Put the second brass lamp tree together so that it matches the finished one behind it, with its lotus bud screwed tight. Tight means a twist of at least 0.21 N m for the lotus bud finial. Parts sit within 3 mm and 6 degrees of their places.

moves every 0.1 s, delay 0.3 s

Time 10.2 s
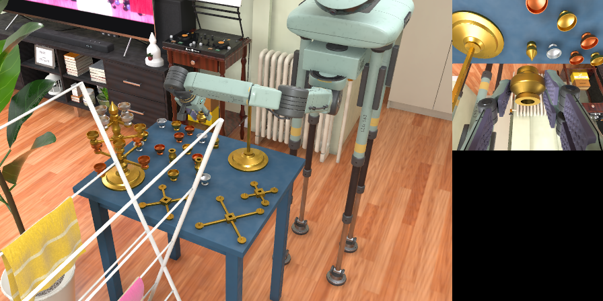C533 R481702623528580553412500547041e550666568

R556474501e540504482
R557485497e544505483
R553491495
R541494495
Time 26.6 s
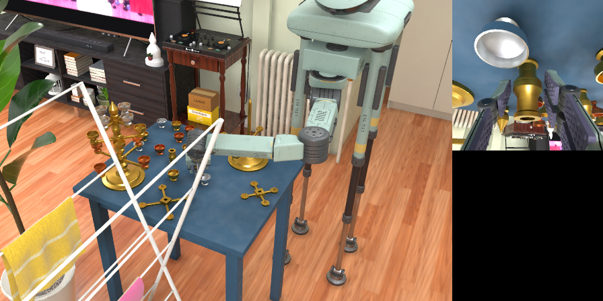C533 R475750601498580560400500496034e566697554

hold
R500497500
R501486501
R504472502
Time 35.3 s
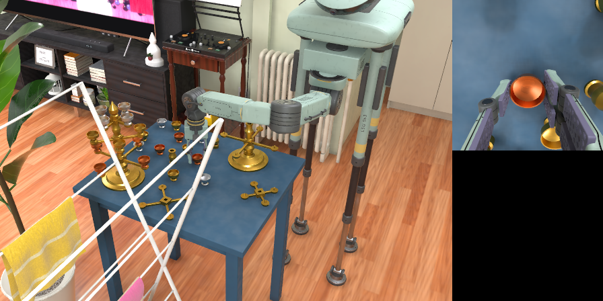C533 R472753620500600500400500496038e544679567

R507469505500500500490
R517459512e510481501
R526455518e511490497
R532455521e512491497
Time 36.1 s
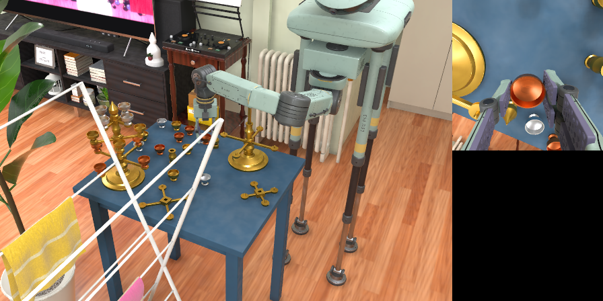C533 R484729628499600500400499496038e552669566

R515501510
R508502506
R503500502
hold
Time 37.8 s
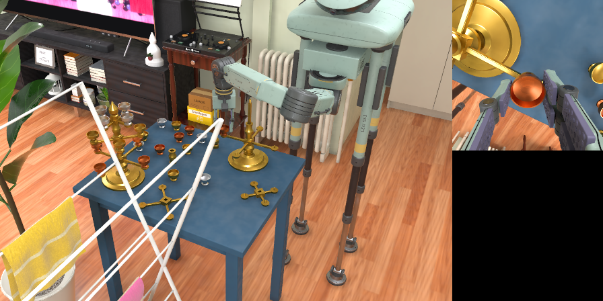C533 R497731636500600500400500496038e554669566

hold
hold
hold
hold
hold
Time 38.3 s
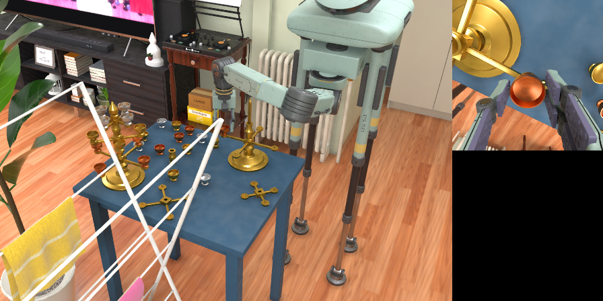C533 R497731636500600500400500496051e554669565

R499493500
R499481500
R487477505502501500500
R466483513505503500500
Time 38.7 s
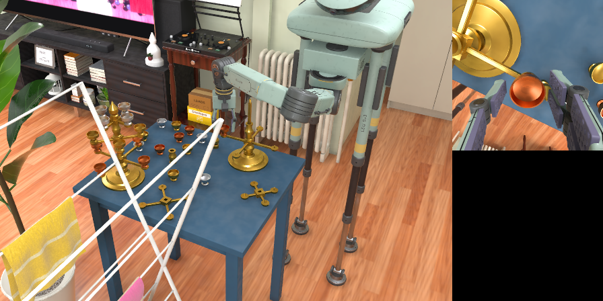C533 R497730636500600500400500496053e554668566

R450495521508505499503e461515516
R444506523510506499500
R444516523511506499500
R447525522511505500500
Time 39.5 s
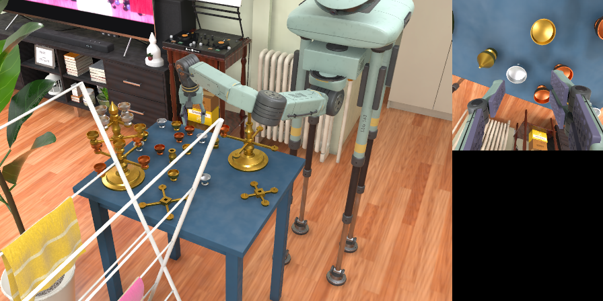C533 R463732651504597522400502509056e529681579

R485512506503501502500
R493506503
R497503501501500501500
hold
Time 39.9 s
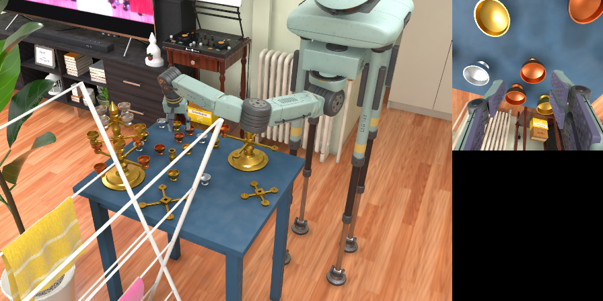C533 R452740655505595530401501514056e522689584

hold
hold
R500509502
R500519503
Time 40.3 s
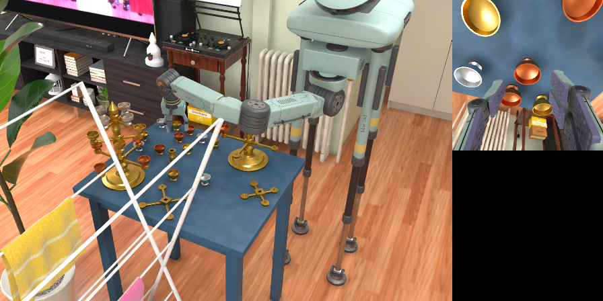C533 R451741656504595531401500514056e522690584

R501525504
R501523505e498514500
R501518504e497513501
R501512503500500500460
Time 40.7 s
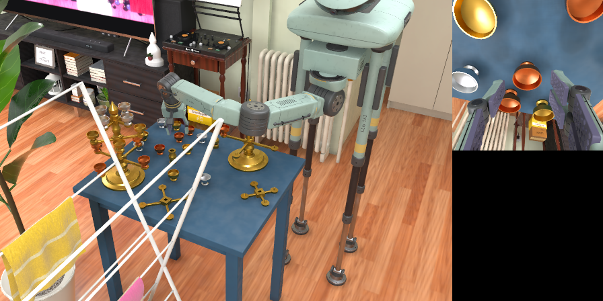C533 R451747657504595531401500514056e521693584

R500506501500500500460
R500502501500500500460
R500500500500500500460
R500500500500500500460
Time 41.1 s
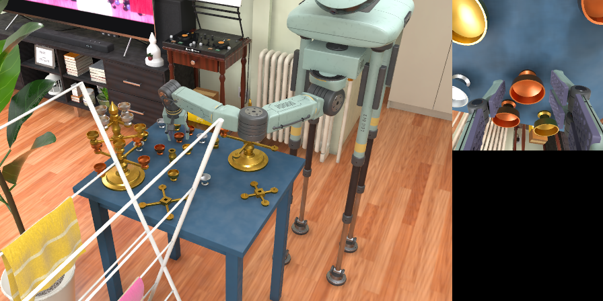C533 R452753658504595531401500514051e521696584

R500500500500500500490
R500500500500500500490
R500500500500500500490
R500498500
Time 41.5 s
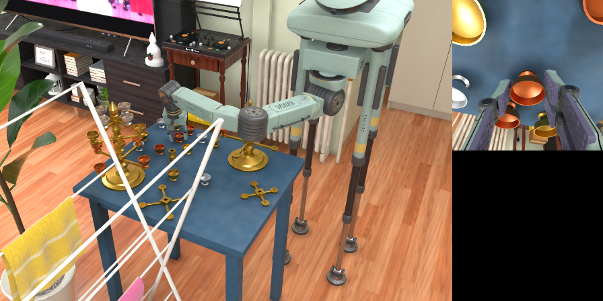C533 R451753658504595531401500514040e521696584

R502486498
R506474494500501500500
R520470480499505500500
R533471465499509500500
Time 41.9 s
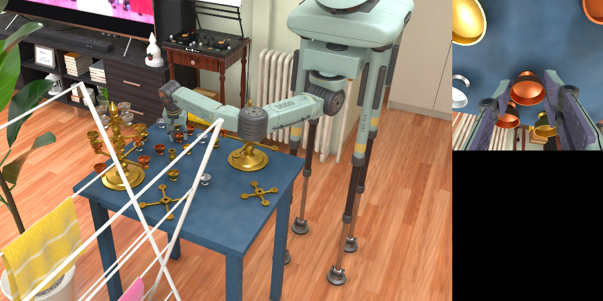C533 R452751658504595531401500514040e521695584

R542474456499511500500
R544476455499511500500
R545477455499512499500
R545477455500512499500e542497473
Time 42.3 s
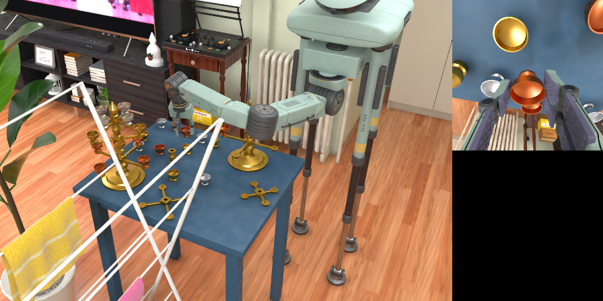C533 R464739645506595529403499524040e532689574

R544477454500512499500
R545478454500512499500
R546478455499512498500e547490482
R548479458499512498500e550483486
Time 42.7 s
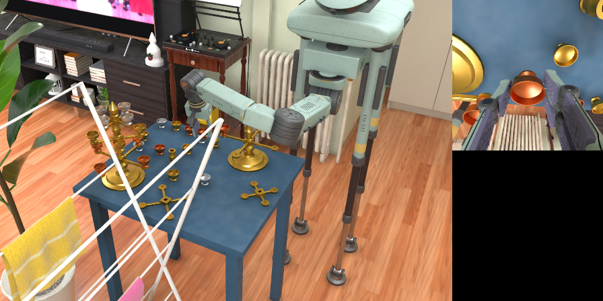C533 R482729626510596527408499539040e550687561

R553483466500512499490e556480489
R559490477500512499490e559481493
R564498490500512499490e557491495
R564505502501512498500e552501496
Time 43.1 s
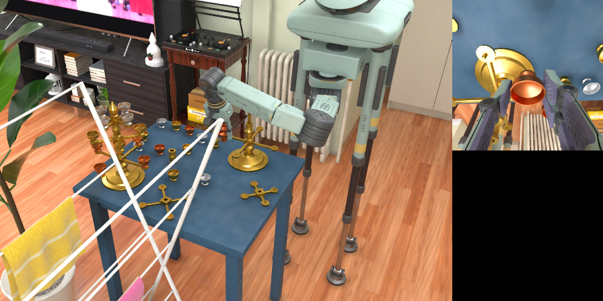C533 R502721610515596524416499554038e572681555

R562509509501511498500e551496501
R557510511501510498500e546496504
R545508510501508499500e535501504
R530505507501506499500
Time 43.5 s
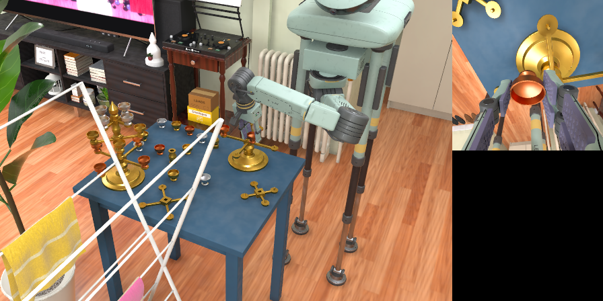C533 R529722608520596522426500567038e596678553

R516503504
R508502502501502499500
hold
hold
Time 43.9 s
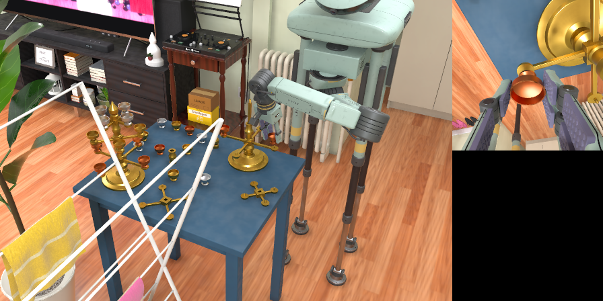C533 R543725611522595520432500573038e607679555

hold
R500503501
R499507501
R499509501
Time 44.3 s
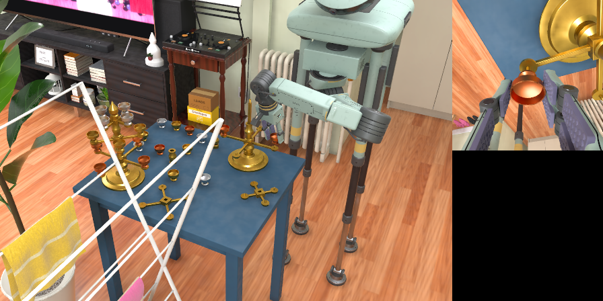C533 R543725612523595521433500574038e607680554

R500509500
R500509500
R500509500
R500505500
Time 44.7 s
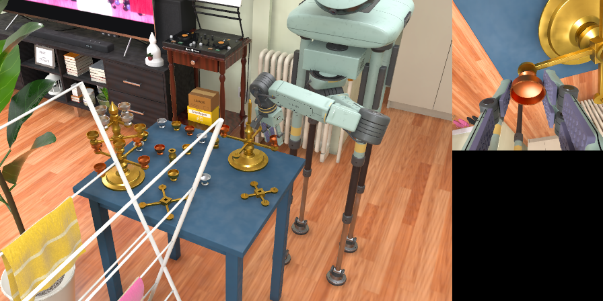C533 R543728612523595521433500574038e607681554

hold
hold
R500500500500500500516
hold
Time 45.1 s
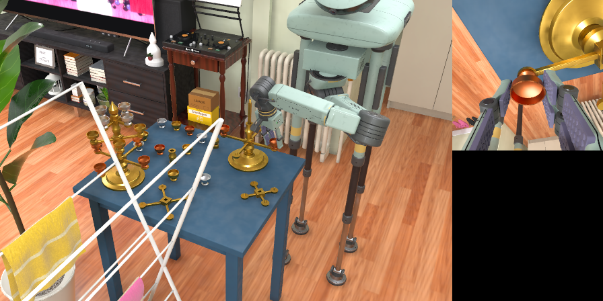C533 R543731612523595521433500574038e607682554

hold
hold
hold
hold
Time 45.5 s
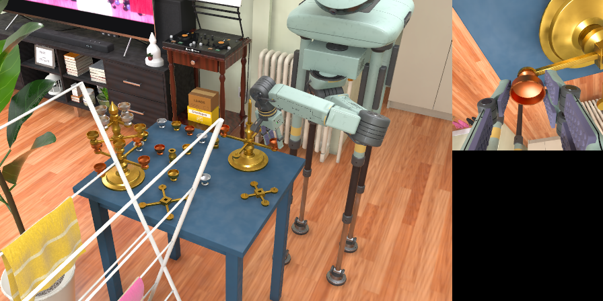C533 R543731612523595521433500574049e607682554

R499498499
R497488497
R492477494
R476474490499500501500
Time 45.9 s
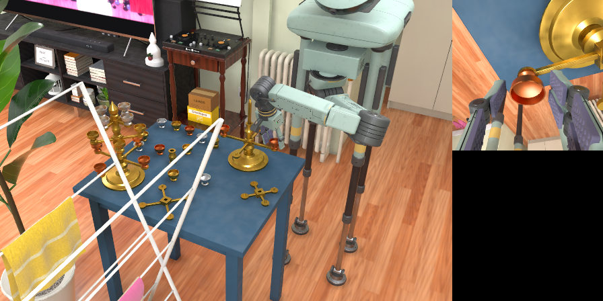C533 R543730612523595521433500574054e607682554

R460477487498500502503
R448483485497500502500
R442488485496500503500
R440495490496500504500e451495503
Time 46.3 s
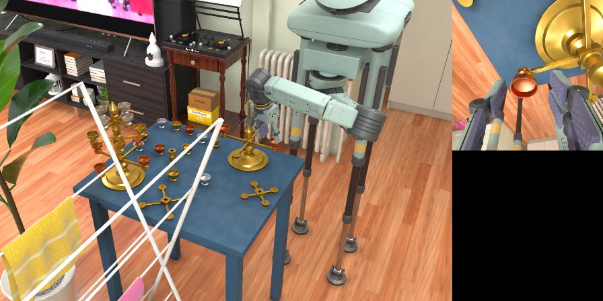C533 R534721608521596520433500574054e600676554

R439500497497500504500e449497506
R438506506497500504500e447496510
R440512514496500505500e447498513
R442517521496500505500
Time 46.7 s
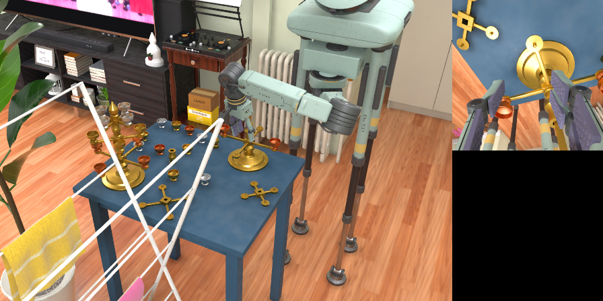C533 R509718604518597516433500574057e578673556

R444520525496500505500
R447521526496500505500
R447521527496500505500
R445521527497500505500
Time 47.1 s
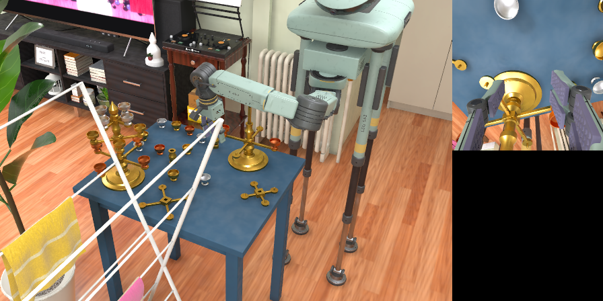C533 R484724612513599511433501574057e556673563

R446521527497500505500
R446521527497500505500
R447521527496500505500
R451520525496500505500
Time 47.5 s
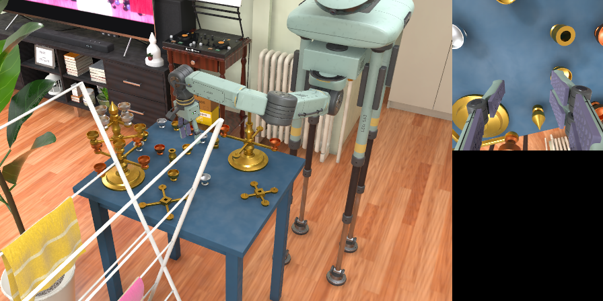C533 R462732623508600506433501574057e536676574

R457518521497500504500
R467513516498500504500
R477510512
R486506507499500502500
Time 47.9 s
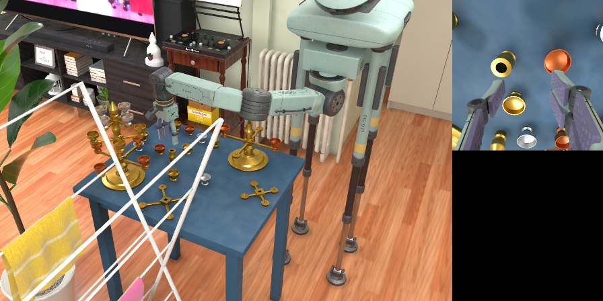C533 R441740633503600501433501574057e519681590

R493503503
hold
R500500500500500501500
hold
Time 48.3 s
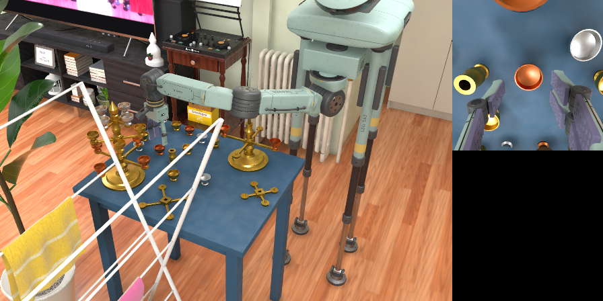C533 R434743637501600500433501574057e515683596

hold
R500508499
R500516499
R500520499
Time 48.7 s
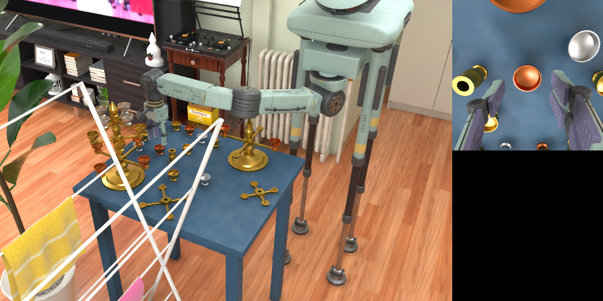C533 R434743637500600500433500574057e515683596

R500519500
R500515500
R500511500500500500460
R500506500500500500460
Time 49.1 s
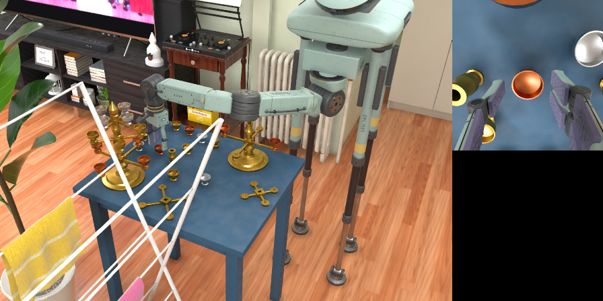C533 R434750636500600500433500574057e515686595

R500502500500500500460
R500500500500500500460
R500499500500500500460
R500499500500500500490
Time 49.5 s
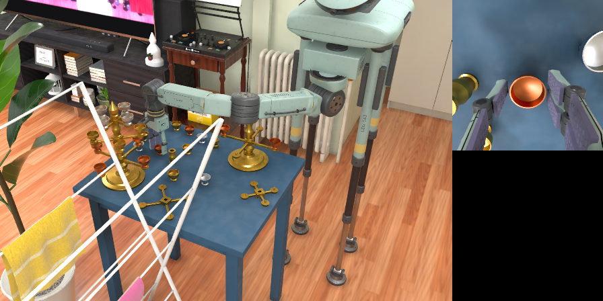C533 R434753636500600500433500574041e514687595

R500500500500500500490
R500500500500500500490
R500497500
R502486499
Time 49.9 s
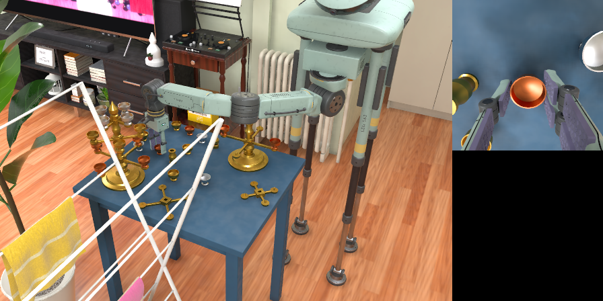C533 R434753636500600500433500574039e514687595

R506473497
R520462491
R534457484
R544459478e535476465
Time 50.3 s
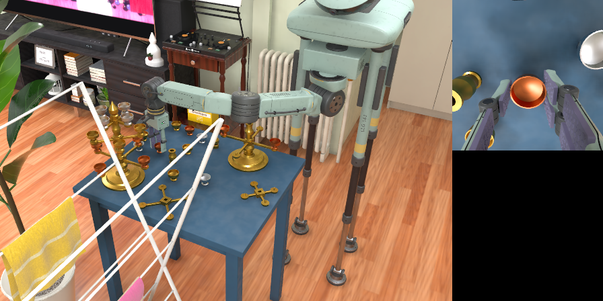C533 R435748636500600500433500574039e516684594

R549464477e539480465
R554472474
R556481473
R559488472
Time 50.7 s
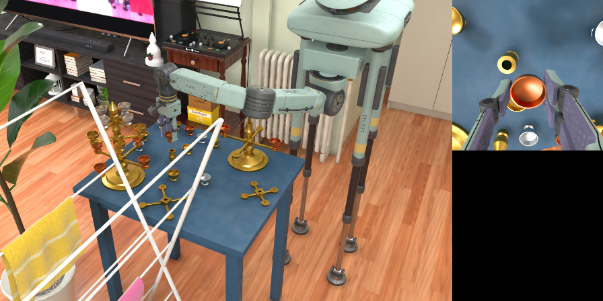C533 R452730628499600500433499574039e530674580

R560495472
R561499472
R559500472
R558500473e559505479
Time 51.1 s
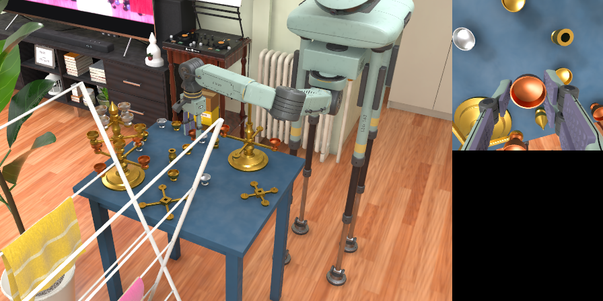C533 R477725616499600500433499574039e552669566

R552500476
R539500481
R528500486
R517500492
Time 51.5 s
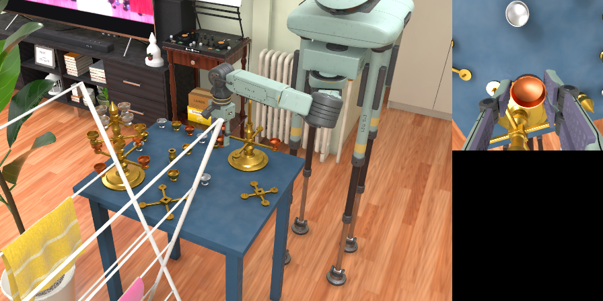C533 R500725605499600500433499574039e577670557

R508500497
hold
hold
R500504499
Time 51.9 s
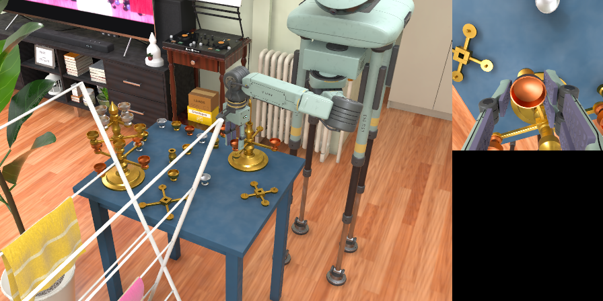C533 R508725601500600500433500574039e586671556

R501507499
R501509499
R500509500
R500510500
R500509500
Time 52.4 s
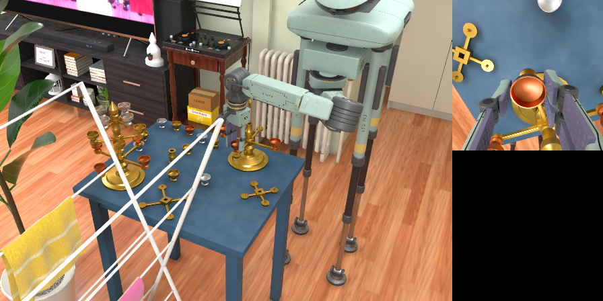C533 R508727601500600500433500574039e586672556

hold
R500501500
hold
hold
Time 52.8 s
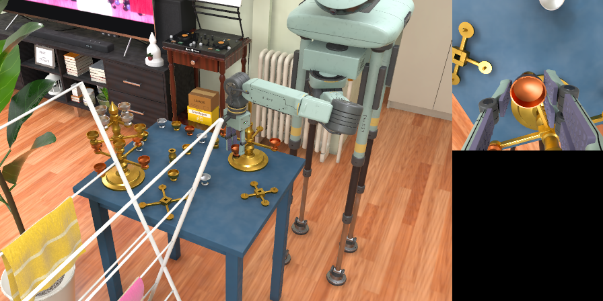C533 R508731601500600500433500574039e586673555

R500500500500500500515
hold
hold
hold
hold
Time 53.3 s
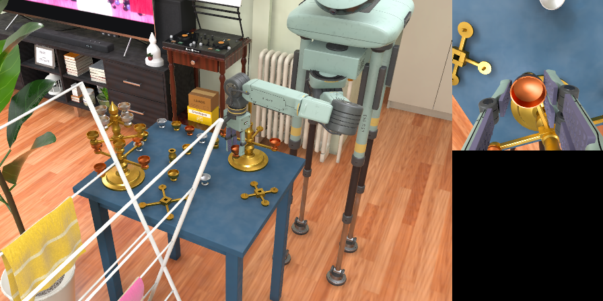C533 R508731601500600500433500574042e586673555

hold
R499493500
R498480501
R486476509501498499500
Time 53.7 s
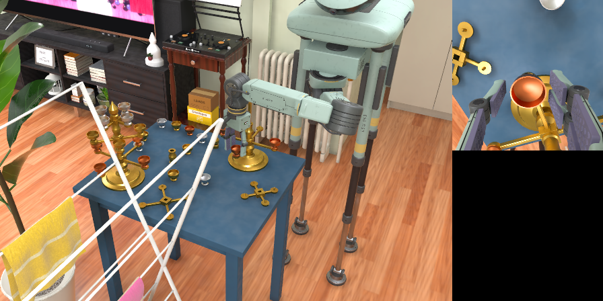C533 R508731601500600500433500574054e586673555

R467484522503496498500
R456498535505494497503e443497511
R458508546506493497500
R464513551506492497500
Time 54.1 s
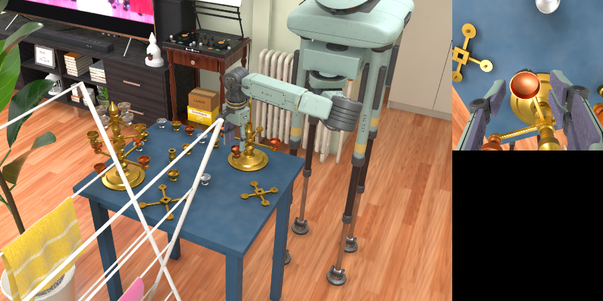C533 R504723603501600501432500573054e578669558

R466516555506492497500
R467517555505492496500
R467517556506492496500
R468517556506492497500
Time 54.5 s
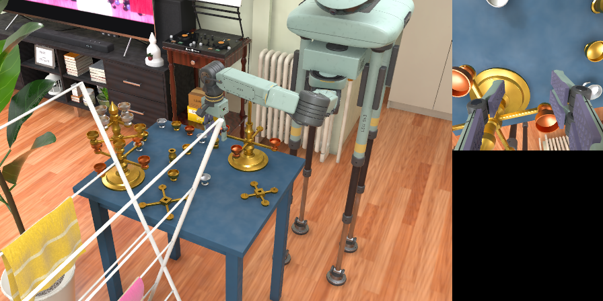C533 R487727623506599510424498565057e554670565

R468517556506492497500
R469516553505493497500e457518532
R470516550505494496500
R475514542504494497500
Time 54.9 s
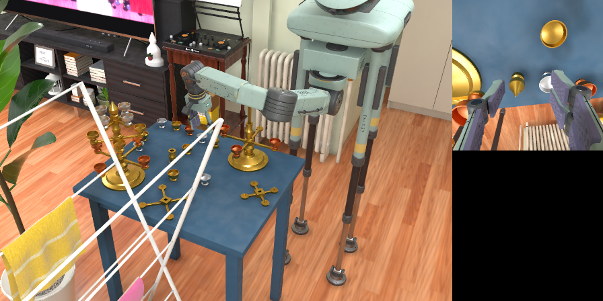C533 R474734646511598518417498556057e533674577

R482510531503495498500
R488506521
R494504510502498500500
R498502503
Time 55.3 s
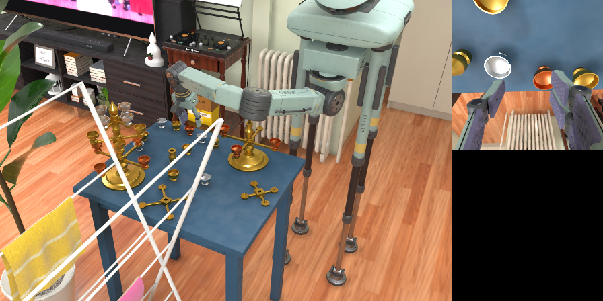C533 R462740666515596525413501549057e519680590

hold
hold
R501509502
R502519503
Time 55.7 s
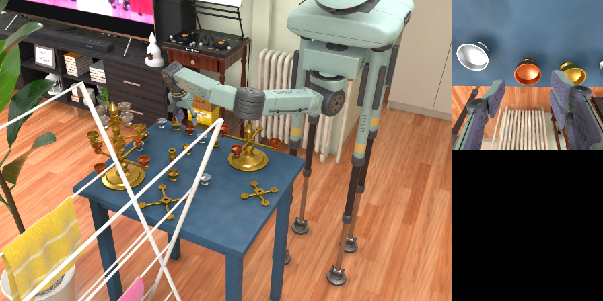C533 R460741670515595528412500547057e518682592

R502524504
R502522504
R502519504
R502512502500500500460
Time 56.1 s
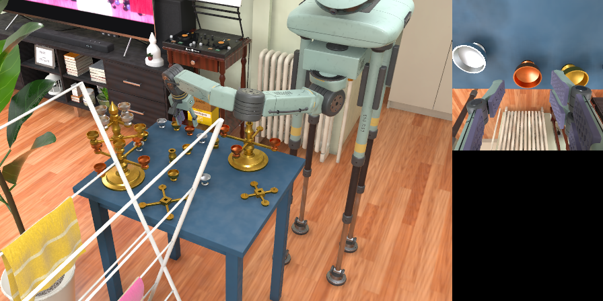C533 R461746671515595527412500547057e517684592

R501506501500500500460
R500502500500500500460
R500500500500500500460
R500500500500500500460
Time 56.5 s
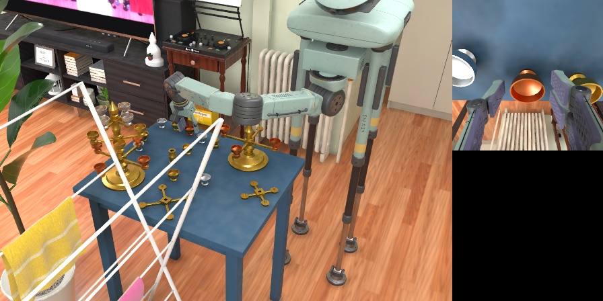C533 R461753672515595528412500547055e517687592

R500500500500500500490
R500500500500500500490
R500500500500500500490
R500498500
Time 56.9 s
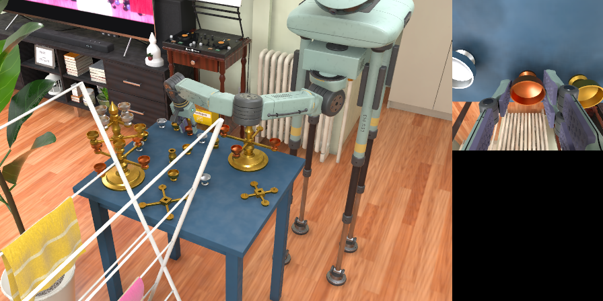C533 R461753672515595527412500547039e517687592

R502488500
R506477498500501500500
R522472493499506501500
R539473487499511501500
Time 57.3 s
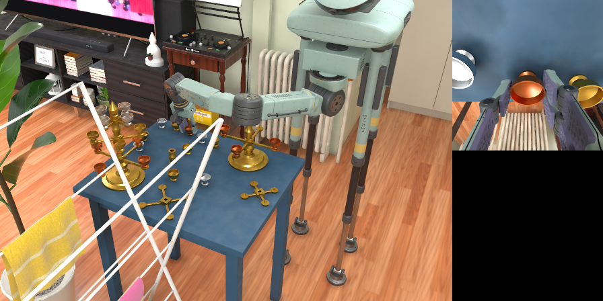C533 R461752672515595527412500547038e517686592

R550477483499514500500
R554478481499516499500
R555480481499517499500
R555480481500517499500e529494475
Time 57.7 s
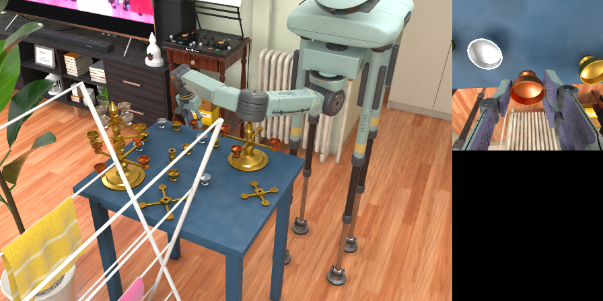C533 R473741668516596525417499556038e525679584

R555480481500516499500e530496476
R555480481500516498500e530496478
R555481481500516498500e530497480
R554484481500516498500e530500481
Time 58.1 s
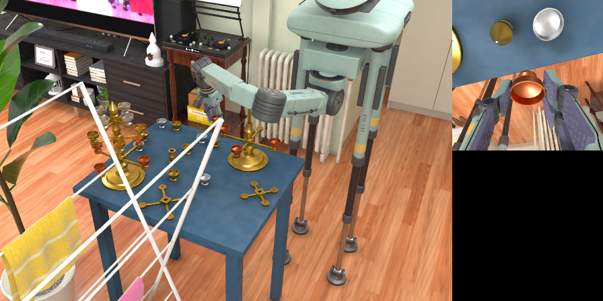C533 R496733660520596520432499574038e538675573

R552489482500515498500e529503482
R545494485500513498500e524506485
R534498489500510498500
R523500492501506498500
